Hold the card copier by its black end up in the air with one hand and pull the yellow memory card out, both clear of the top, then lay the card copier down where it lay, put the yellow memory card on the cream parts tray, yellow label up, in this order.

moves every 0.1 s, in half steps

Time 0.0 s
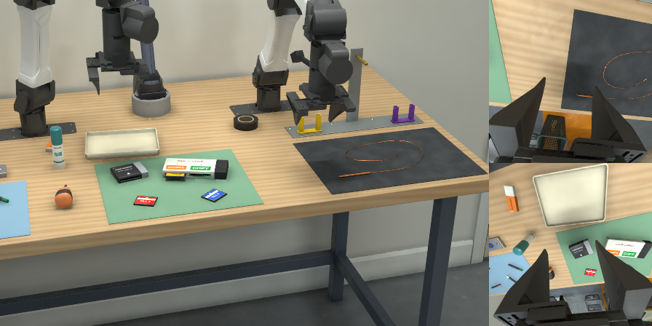C527 R431666674499600502596501527075 L540680665499600502596500527075

hold
L494500498497508503500
L484500495493518505500
L471500492488534508500
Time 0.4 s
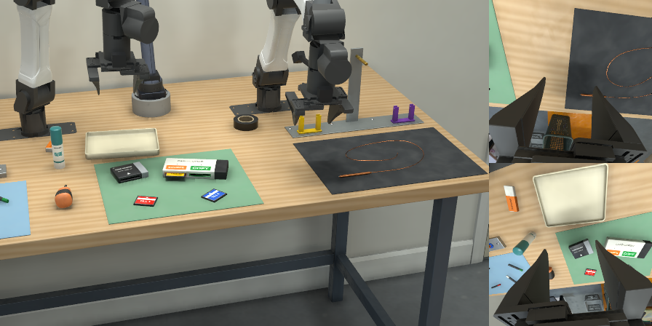C527 R431666674499600502596501527075 L538681665497600499598503519075

L453500485483550512500
L444500481479558517500
L441502481479562517500
L443502482479562517500
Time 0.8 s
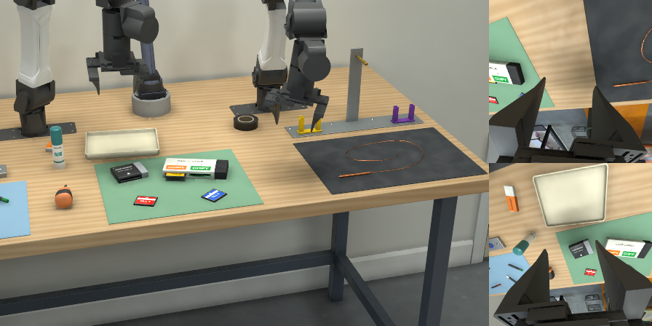C527 R431666674499600502596501527075 L527681661484598490597514478075

L441502484479562517500
L441504484478562518500
L442506486476562517500
L443508485477562515500
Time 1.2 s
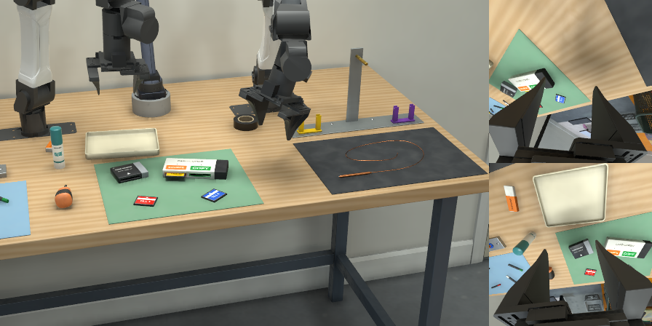C527 R431666674499600502596501527075 L517682658469594486580518443075

L443508485479562517500
L444508483478562518500
L443514485478564518500
L442520486479564517500
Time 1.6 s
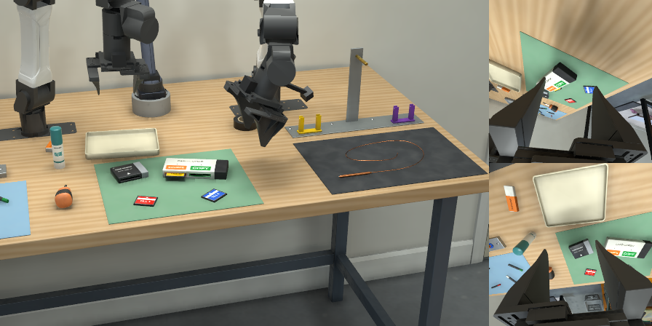C527 R431666674499600502596501527075 L505684655451587490542513410075

L442526486482562516500
L446524487483556515500
L452520490484550513500
L462514490486540512500
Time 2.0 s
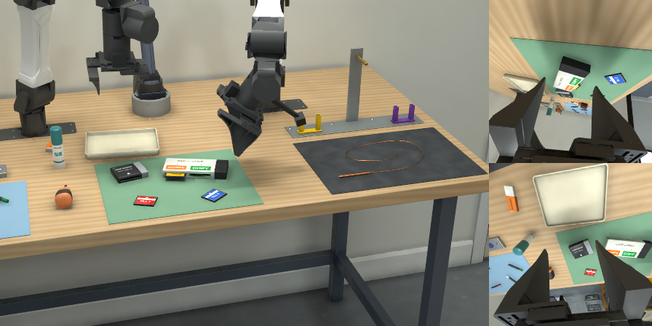C527 R431666674499600502596501527075 L495689653441581500505504400075

L471514492490532510500
L481510495493520505500
hold
hold
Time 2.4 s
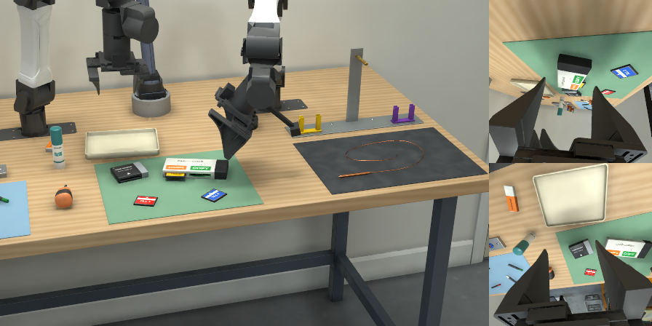C527 R431666674499600502596501527075 L492690652439579504494500400075

hold
L490510500500498503500
L481520498499496504500
L474534500498494506500
L473540501
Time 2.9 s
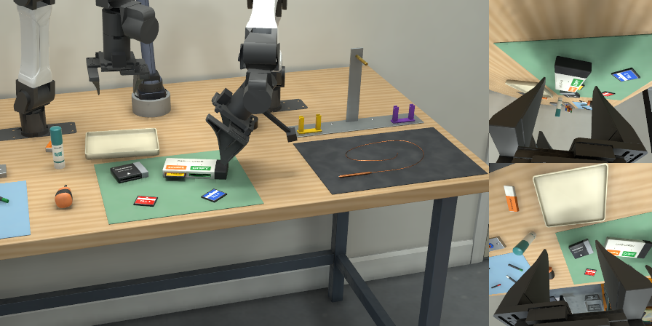C527 R431666674499600502596501527075 L489694651437578501496499400075

L479540501497496503500
L486534499
L492528501
L496522502
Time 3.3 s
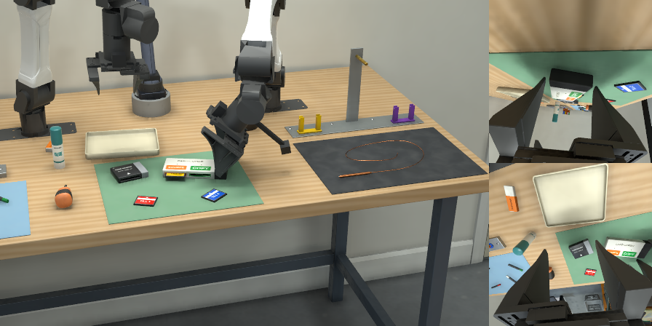C527 R431666674499600502596501527075 L486701651437577499498497400075

L497516503
hold
hold
hold
R508500491500502497485 L497506503503500500460
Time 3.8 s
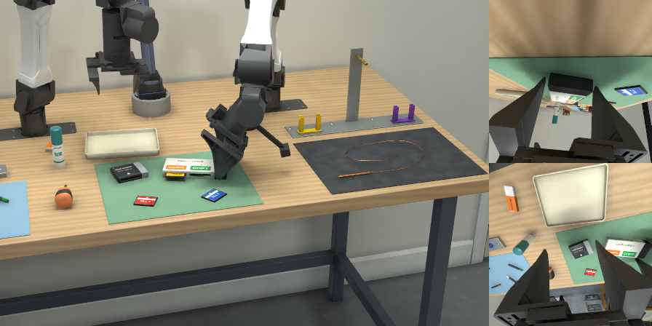C527 R431666674499600502596501527075 L486702651437577499498497400075

R518500481502502494500 L497506503503500500460
R529502470502502491500 L499504502502500501460
R536506462502504488500 L499500502502500501490
R539510457501506486500 L496484505500500500490
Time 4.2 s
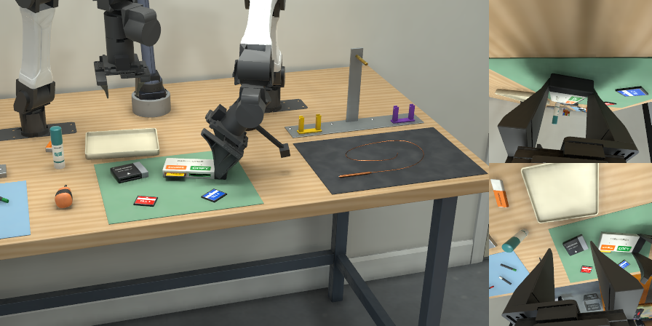C527 R436667669504600503597496525060 L486702651437577499498497400059

R541512456501506486500 L495464509501498498490
R542514457503504487500 L491434518501494493500
R542516457503504487500 L480410528497488487500
R539520457503504487500 L471404536495480483500
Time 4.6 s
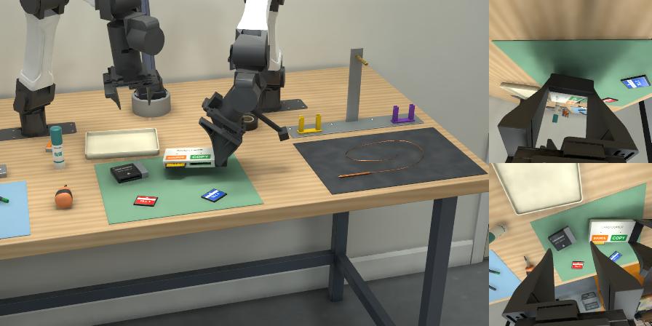C527 R444669660513599504597486522060 L485693655442581498503500400059

R535524459503504487500 L468420543495476481500
R532524464502504488500 L471442546498478480500
R528522469500504490500 L476460540498482483500
R522518476501502493500 L482472529497486487500
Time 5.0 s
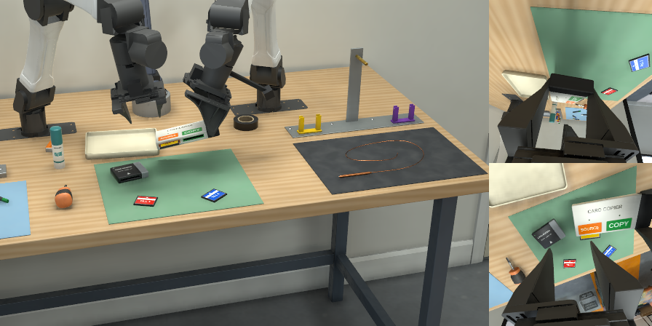C527 R449673654520598504596479519060 L480682663454588490516497401059

R517514483502502494500 L485478522498488490500
R509508489 L490482510
R505502494
hold
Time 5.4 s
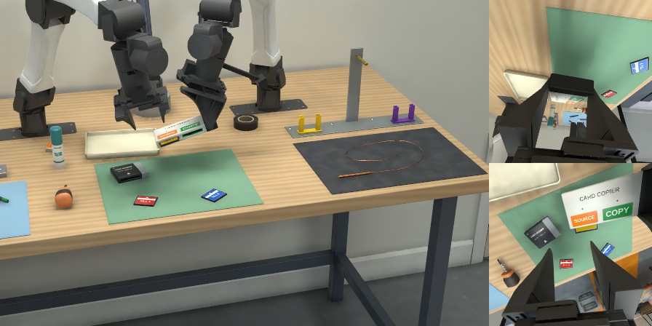C527 R452676651523597505595476518060 L479680667461591488522497403059

hold
R510510500500500497500
R523520503499498494500
R533536506499498492500
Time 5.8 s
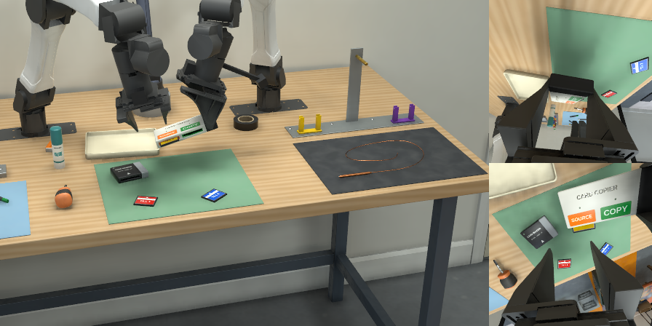C527 R453676651525597504595475518060 L479680667461591488522497403059

R541544510498496490500
R538546513
R531540512500498497500
R520532511
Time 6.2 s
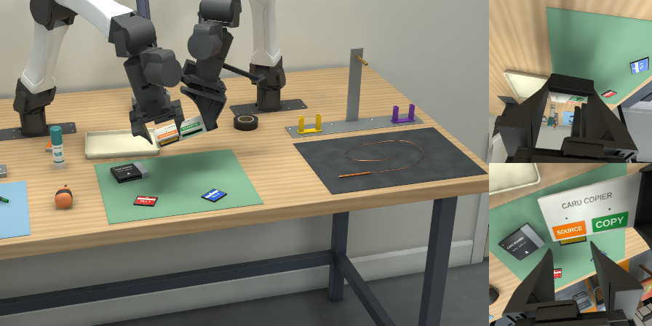C527 R461685653530595503593470521060 L479680667461591488522497403059

R511526509
hold
hold
hold
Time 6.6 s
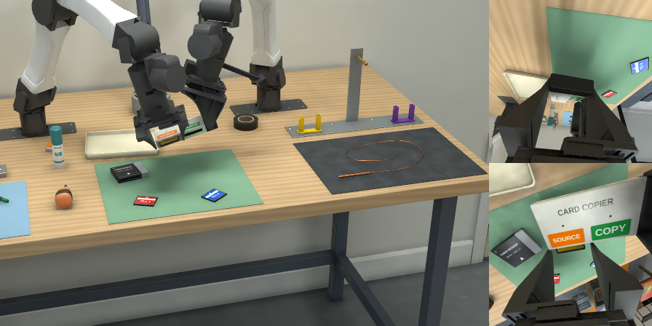C527 R462687654530595503593470521060 L479680667461591488522497403059

R502506501502500501460
R502506501502500501460
R502504501500500500460
R500504503500500500460
R501504496497502500490 L493488502497500503500
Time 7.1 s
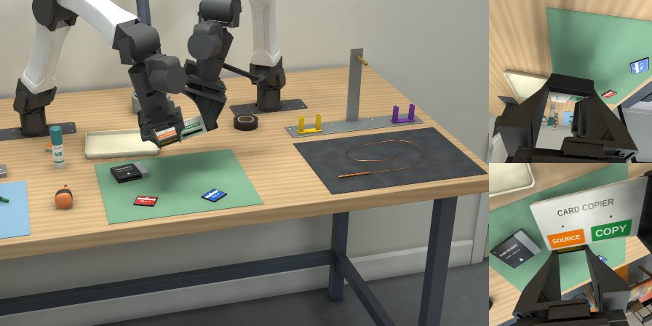C527 R462688654530595503593470521042 L479680667461591488522497403059

R508500473490504497490 L489492530511504506500
R519496448478506492490 L485496563525508507500
R528490430469504488500 L479498591537514509500
R534486409461504484500 L475500611545518511500
R535482392458514482500 L479500625552512509500
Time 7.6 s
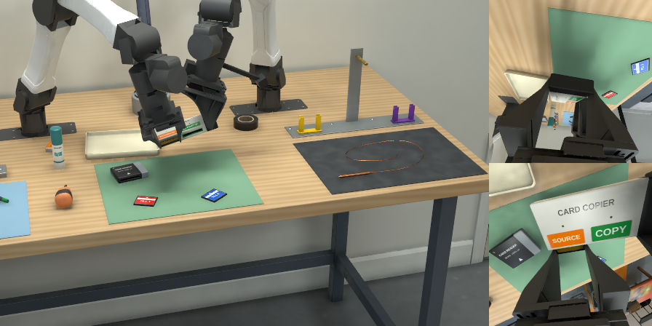C527 R462688653530595502593470522042 L478680668460591490521499402059

R537480378457524481500 L484498638558508508500
R542478372451520478500 L481498649562514509500
R544474369445512476500 L477498656565522511500
R542476365446518477500 L481500654564516510500
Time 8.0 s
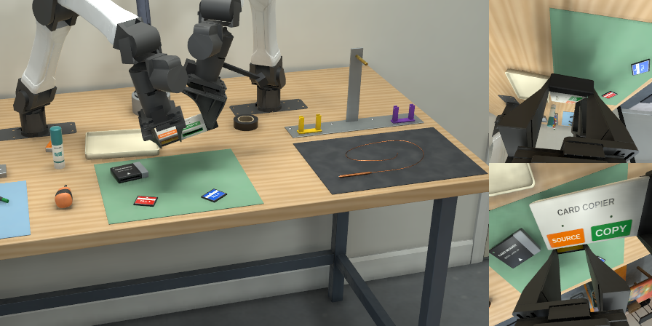C527 R462688653530595501593470522042 L478680669460591491522500402059

R538478364451526478500 L485500652565510509500
R542476362446522477500 L480500659567516510500
R545472361442514476500 L477500663568522511500
R543474360446518477500 L482500660567516510500
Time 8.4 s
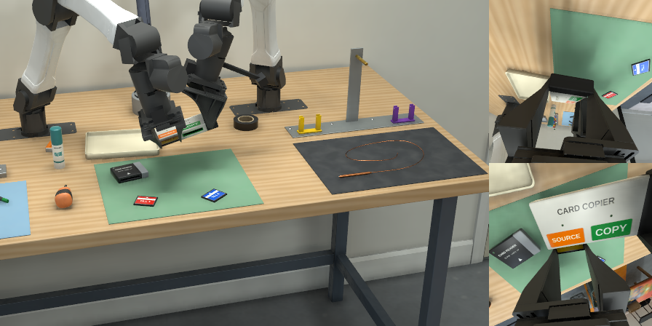C527 R462688653530595501593470522042 L478680669460591491522500402059

R540476360451528478500 L486500655566510507500
R540474360446524477500 L483502658568514508500
R545472361442514476500 L478500662568520511500
L478500662568522511500
